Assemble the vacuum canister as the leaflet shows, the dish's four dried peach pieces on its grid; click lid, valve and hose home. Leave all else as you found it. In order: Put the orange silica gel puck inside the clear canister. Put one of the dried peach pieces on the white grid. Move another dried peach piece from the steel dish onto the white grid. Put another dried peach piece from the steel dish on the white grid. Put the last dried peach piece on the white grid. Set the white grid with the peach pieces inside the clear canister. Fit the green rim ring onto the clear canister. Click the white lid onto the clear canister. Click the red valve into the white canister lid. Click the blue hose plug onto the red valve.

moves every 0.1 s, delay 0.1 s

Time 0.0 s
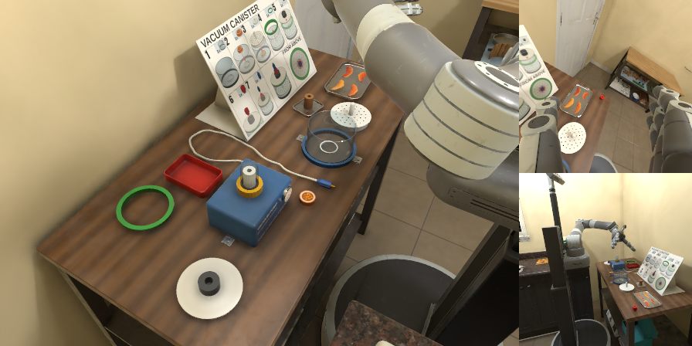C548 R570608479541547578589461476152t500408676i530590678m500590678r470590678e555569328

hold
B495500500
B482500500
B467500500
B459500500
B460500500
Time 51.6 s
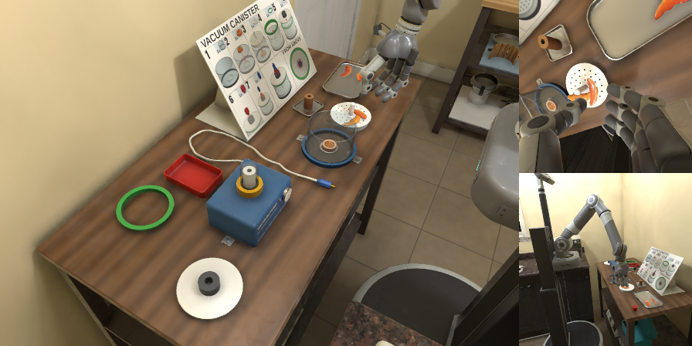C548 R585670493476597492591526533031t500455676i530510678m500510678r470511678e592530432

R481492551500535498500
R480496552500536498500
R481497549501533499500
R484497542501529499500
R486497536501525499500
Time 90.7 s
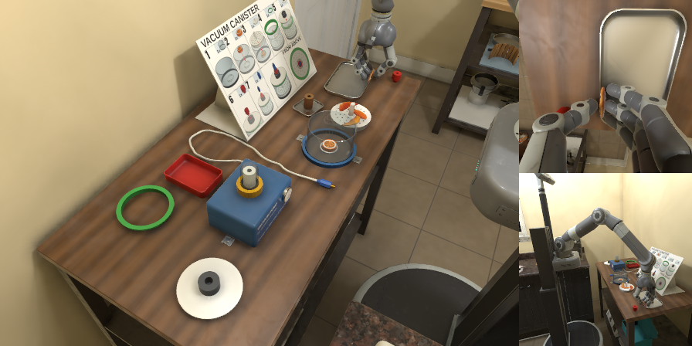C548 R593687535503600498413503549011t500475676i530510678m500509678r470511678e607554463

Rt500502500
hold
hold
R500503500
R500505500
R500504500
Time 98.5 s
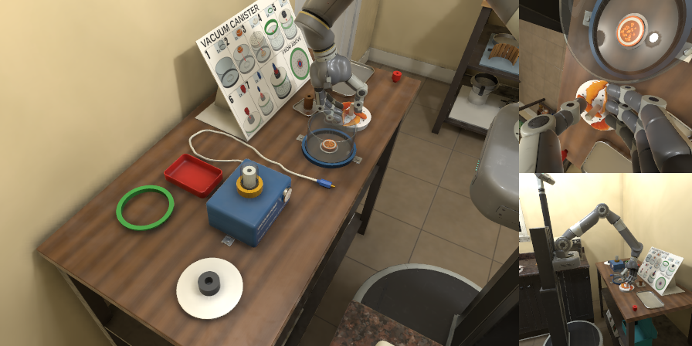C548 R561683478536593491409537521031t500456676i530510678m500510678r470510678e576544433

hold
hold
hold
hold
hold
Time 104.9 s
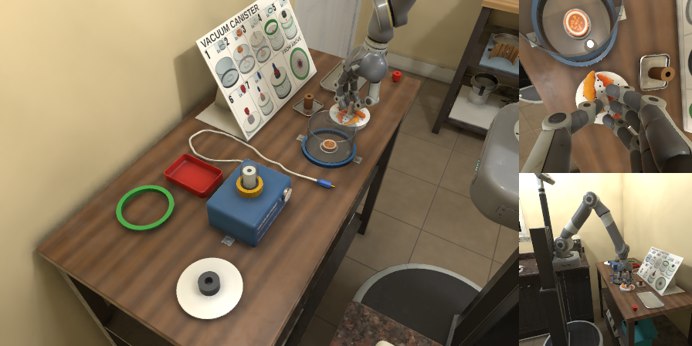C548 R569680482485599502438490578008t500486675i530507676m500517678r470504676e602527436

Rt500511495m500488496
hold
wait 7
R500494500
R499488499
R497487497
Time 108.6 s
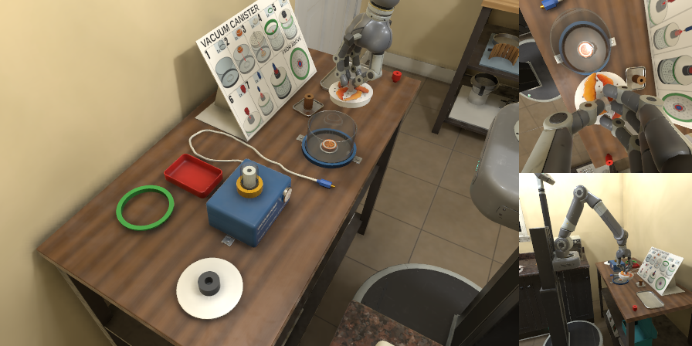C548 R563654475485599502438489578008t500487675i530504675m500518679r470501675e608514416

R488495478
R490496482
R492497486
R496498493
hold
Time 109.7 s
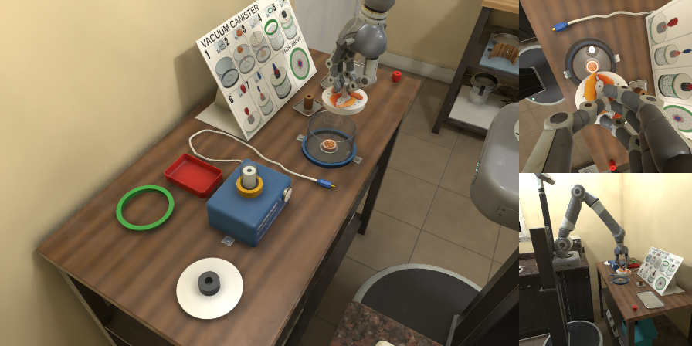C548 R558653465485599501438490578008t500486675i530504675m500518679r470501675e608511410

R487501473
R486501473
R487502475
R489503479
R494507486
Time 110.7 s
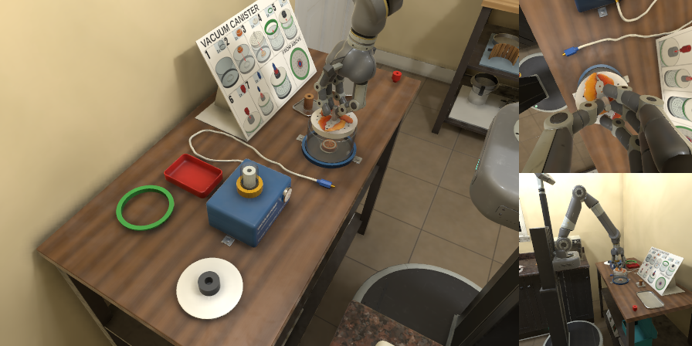C548 R550659449485599501438490578008t500486675i530504675m500518679r470501675e603512407

R500504500
R500501500
Ri500499500m500484494
hold
R500501500
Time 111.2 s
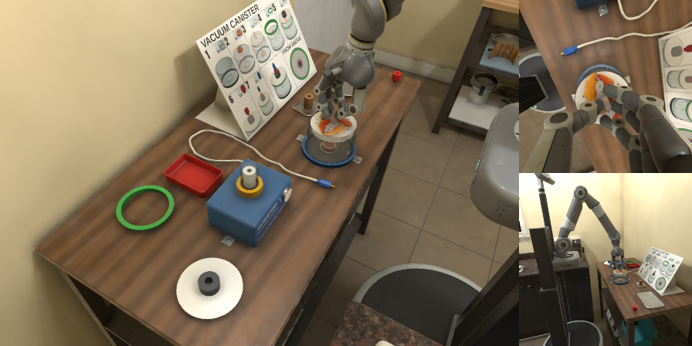C548 R550661449485599502438490578008t500486675i530503675m500518679r470501675e602513407

R500506500
R500511500
R499516500
R499520500
R500522500
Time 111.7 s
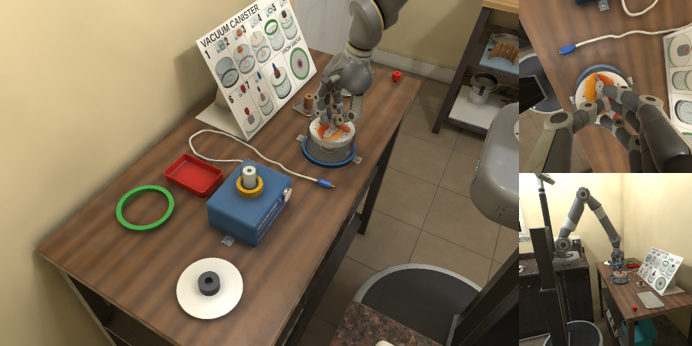C548 R550668449485599501438490578008t500486675i530503675m500518679r470501675e598516412

R500522500
R500519500
R500515500
R501511500
R501508500
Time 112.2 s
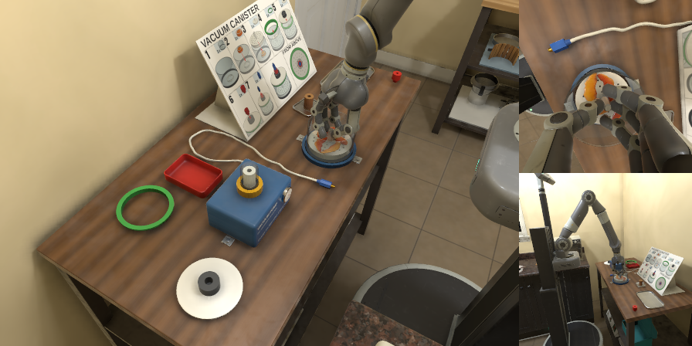C548 R550678450485599501438490578008t500486675i530503675m500518679r470501675e593521418

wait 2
Rt500507497m500488495
Rt500503499m500496499
Rt500499500i500501500m500501500r500501500
Rt500498500i500503500m500502500r500503500
R500501500t500497500i500504500m500503500r500504500
Rt500496500i500505501m500504500r500505501
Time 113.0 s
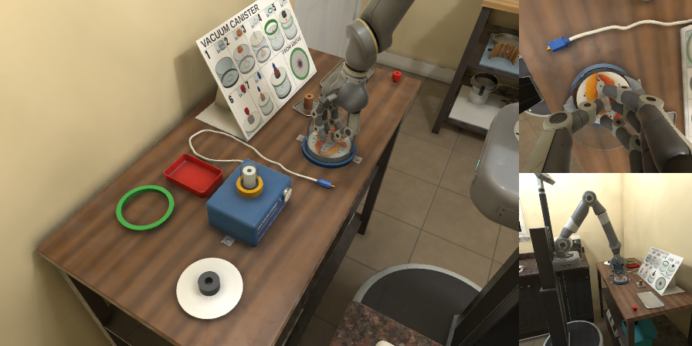C548 R550679449485599502438489578012t500484676i530505675m500520679r470502675e593522419

Rt500494500i500510502m500504500r500512502
Rt500496500i500510502m500500499r500512502
Rt500497500i500509502m500497499r500510502
R500500499r500506501
Rt500498500m500497500r500503501
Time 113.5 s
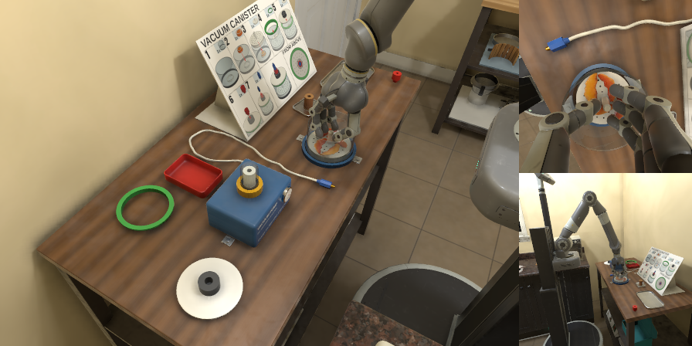C548 R550679450485599501438490578018t500480676i530517677m500521678r470516677e593522419

Rt500498500r500502501
R500499500i500501500
R500494500t500497501
R500488500
R501479500t500500501e508489483
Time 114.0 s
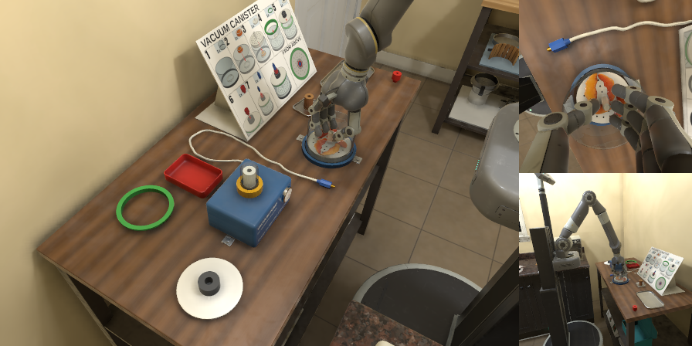C548 R550675449485599501438490578018t500477676i530519678m500519678r470519678e594520417

R499472499t500501500
R490467495499500501500
R480467492498501502500
R465478485496502503500
R452491479494503504500
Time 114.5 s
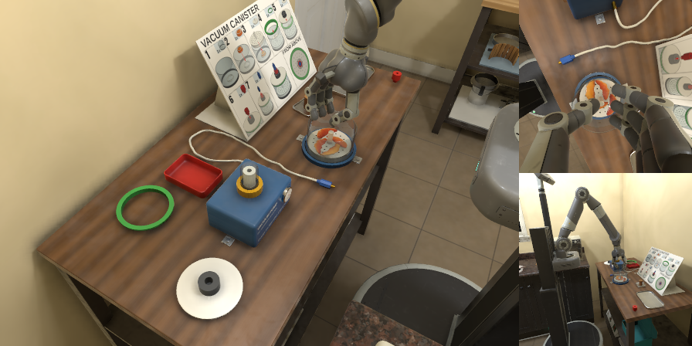C548 R541660445482598499440490579017t500478676i530519678m500519678r470519678e599514407

R445497476493503505500
R444498475493502506500
R445499475494502507500
R445500476494503507500
R444501475494503507500
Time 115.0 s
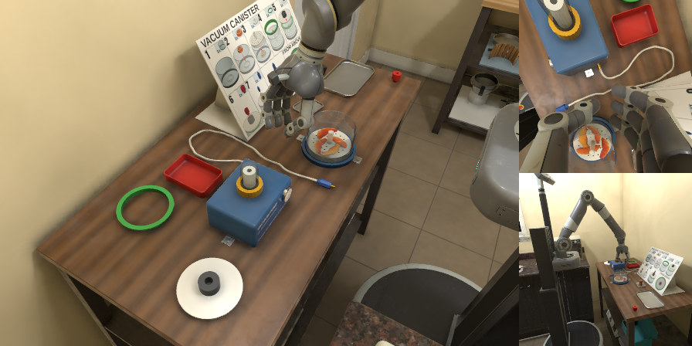C548 R510659432472595488445494583017t500478676i530519678m500519678r470519678e588520408

R445502476494503508500
R445504476494503508500
R445506476494502508500
R445508475494502508500
R445509476494503508500
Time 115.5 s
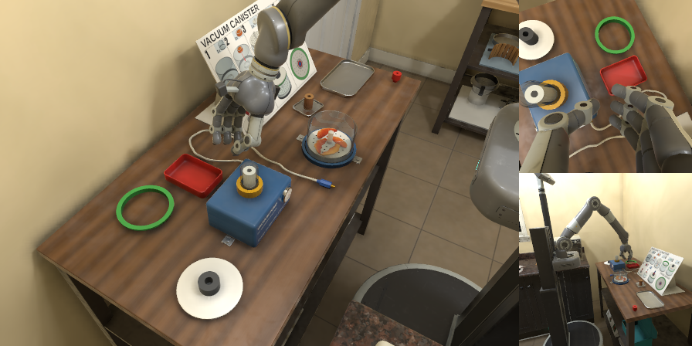C548 R480662418460589479449497586017t500478676i530519678m500519678r470519678e575531411

R445510476495503508500
R446511476495503508500
R449512478495503507500
R454512480496503507500
R460511482496502507500
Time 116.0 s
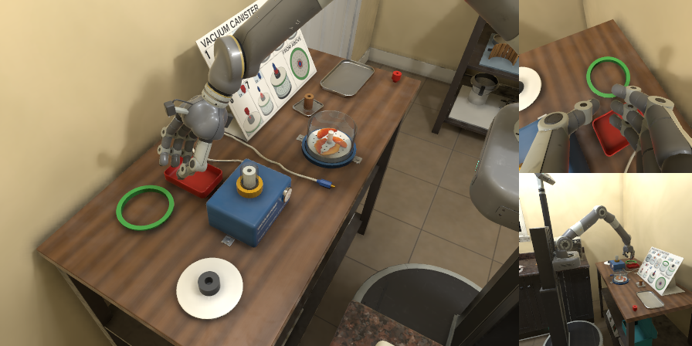C548 R451668405449582474454500589017t500478676i530519678m500519678r470519678e561547411

R465509485497502506500
R472507489498502505500
R478506491498501504500
R488504496499501503500
hold
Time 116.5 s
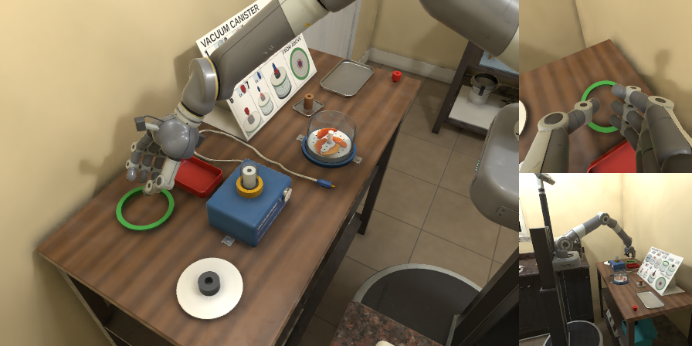C548 R437671399443577471455500589017t500478676i530519678m500519678r470519678e555558411

hold
hold
R500500500i500501501m500501500r500501500
Rt500490503i500515504m500510503r500515504
Rt500470507i500548506m500533506r500548506
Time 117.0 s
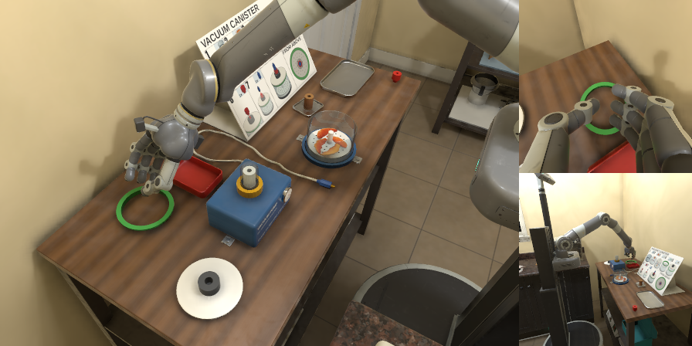C548 R437671399442576472456500590021t500477677i530522679m500521679r470522679e555558411

Rt500443504i500579494m500556503r500579494
Rt500443498i500583477m500557497r500583477
Rt500455492i500556475m500539493r500556475
Rt500477493
Rt500489496i500512491r500512491
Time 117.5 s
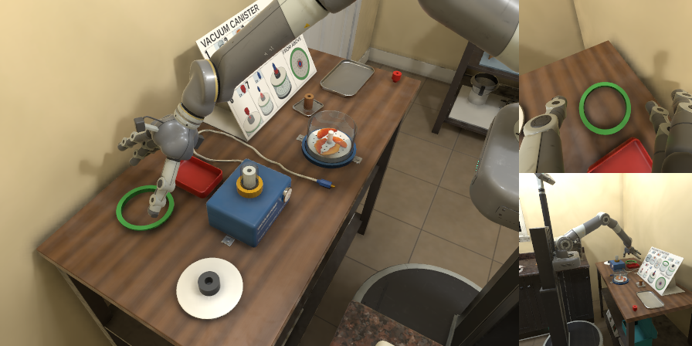C548 R437671399442576472456500590152t500412678i530619661m500588679r470619662e555558411

Rt500495498
R499502500500500499500m500501500
R496510499501500496500
R493519498503500493500i500502498
R491525497505500492500
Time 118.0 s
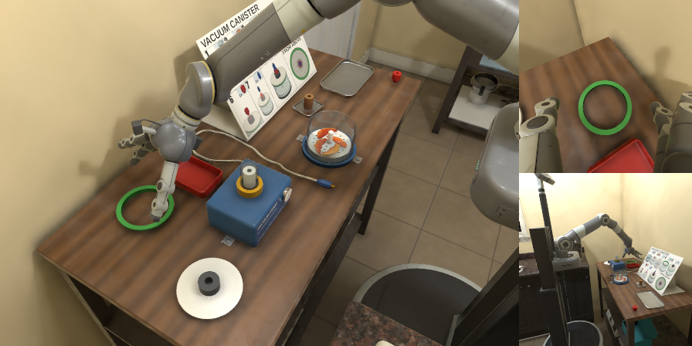C548 R436676399447580473456501590152t500407676i530623659m500590678r470625657e551562406

R492527498505501492500
R495525499503501494500
R498521500
R500516500
R500511500
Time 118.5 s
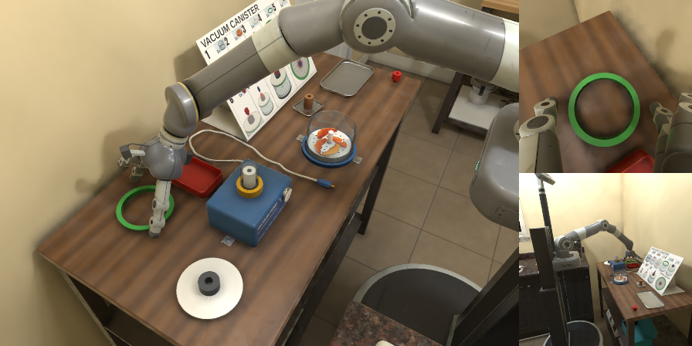C548 R433689398454586477456501590152t500407675i530623659m500590678r470625657e545574398

R500506500
hold
hold
hold
Rt500499498i500505495m500500499r500501498
Rt500495496
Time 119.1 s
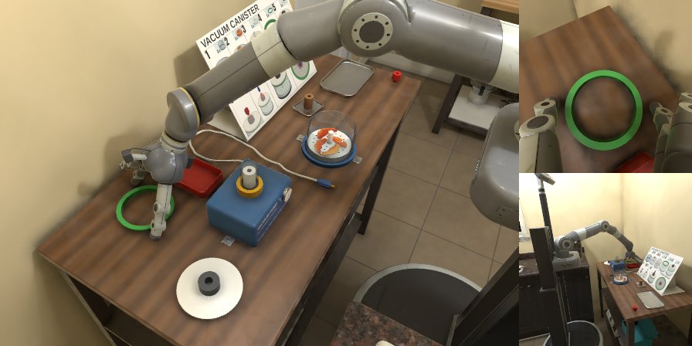C548 R433690398454586477456500590152t500407675i530623659m500590678r470625657e545575399

Rt500496497m500499499r500502498
Rt500499499m500497500
Rt500502500i500504496m500496500
Rm500495501
Rt500503501m500495501
Rt500504501m500494501
Rt500504501m500495500
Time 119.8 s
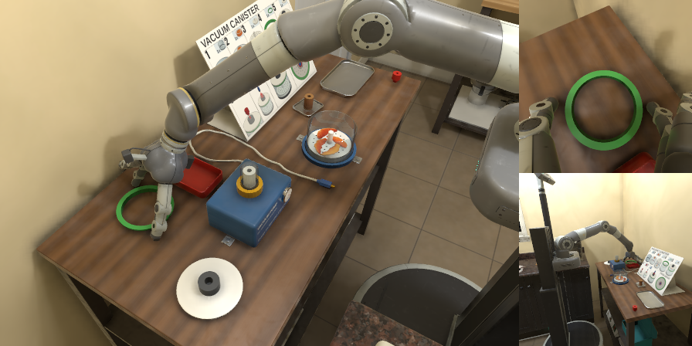C548 R433690398454586477456500590152t500407673i530625657m500583678r470627655e545575399

Rt500504501m500496500
Rt500504501m500496500
Rt500504501m500494500
Rt500504500m500493500
Rt500504500m500492500
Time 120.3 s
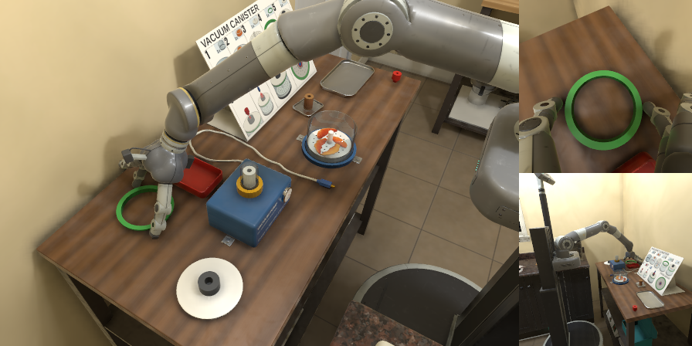C548 R433690398453586477456500590138t500414675i530625657m500576678r470627655e545575399

Rt500505501m500491501
Rt500506501m500491501
Rm500492501
Rt500505500
Rt500506500m500493502
Rt500507501
Rt500510502m500494503
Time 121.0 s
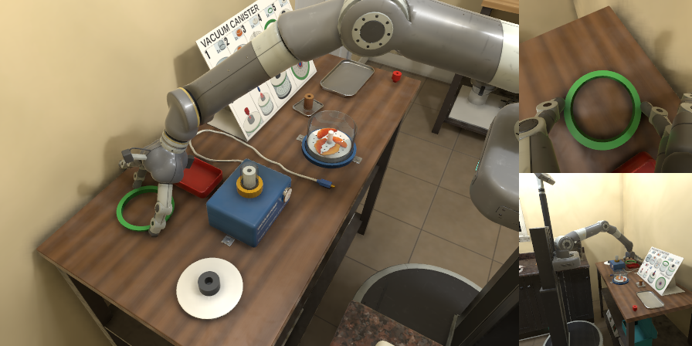C548 R433690398453586477456500590131t500418675i530625657m500572678r470627655e545574399

R500499500t500513502
R500490500t500515503
R500479501t500516503m500490501
R505467505
R513461511500501500500
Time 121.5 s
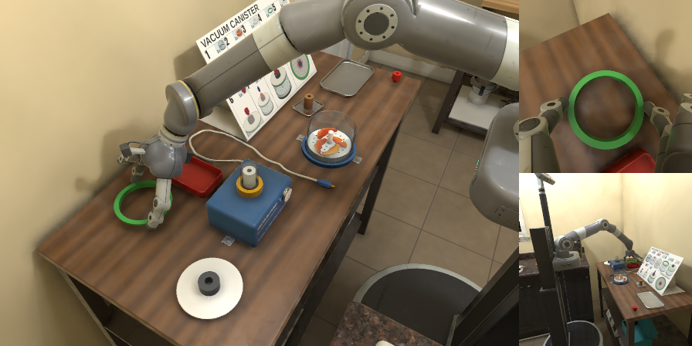C548 R434682399453586477456500590130t500425676i530625657m500578678r470627655e547568398

R523459520500502500500
R532460526500503499500
R538462530500503499500e528455509
R540466531500503499500e529459509
R542469531500503499500
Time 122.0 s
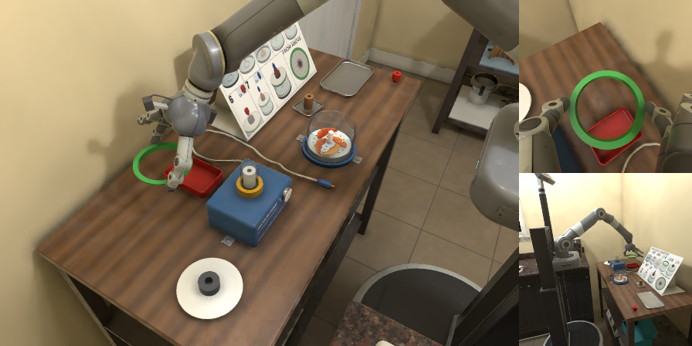C548 R451661412452585480462499592130t500426677i530625656m500579677r470627655e561543403

R545472532499503499500
R548477531499503499500
R550482530500503499500
R552487528500502499500
R554490527500502499500
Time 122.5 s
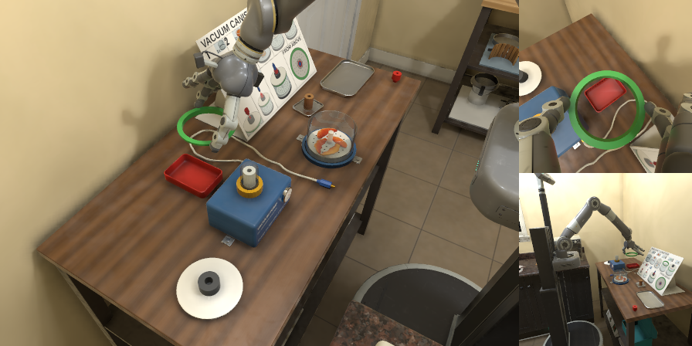C548 R481649430451585484468499595130t500426677i530625656m500579677r470627655e581526410

R555494527499503499500
R556498524499503499500
R557502522500503499500
R558504520500502499500
R559506519499502499500
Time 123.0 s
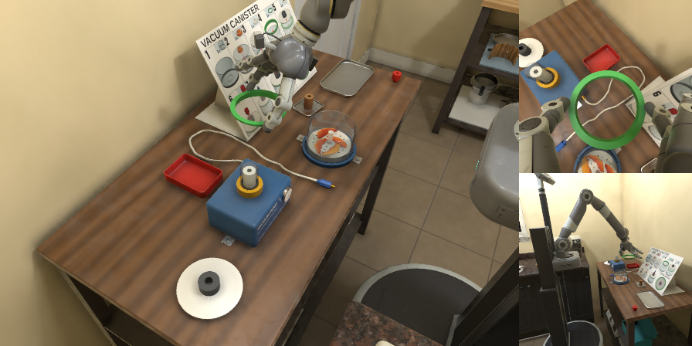C548 R512648442450586486473500596130t500426677i530625656m500579677r470627655e600516414

R558508517499502499500
R556510515500502499500
R554511513500502499500
R549510511499502500500
R542509509499502500500
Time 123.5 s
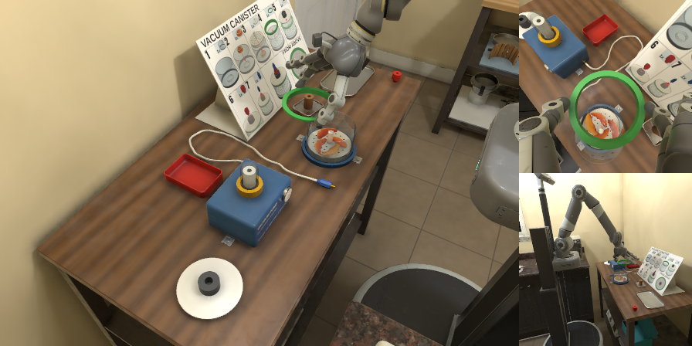C548 R539653449449585488477500597130t500426677i530625656m500579677r470627655e613513417

R534508506
R525506504500501499500
R514504502
hold
Rt500499499m500492501
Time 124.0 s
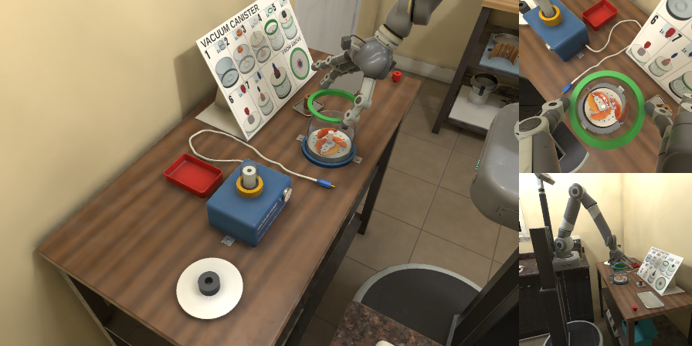C548 R550656451449585489478500598130t500426677i530625656m500579677r470627655e617512419

R500500500t500499498m500490501
R501501500t500499498m500487502
R502510497t500503499m500485503
R502520494t500508500m500484502
R502523495t500514502m500484502
